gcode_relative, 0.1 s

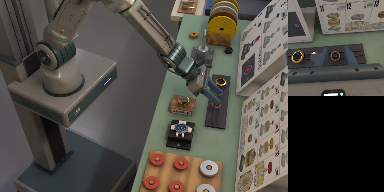R 634 159 945, 69 22 -69, 30 -95 0, 42. Camera 903 -754 1823, -39 62 -69, 86 51 -2

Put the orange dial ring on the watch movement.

G91 G1 X0.1 Y1.0 Z-3.1
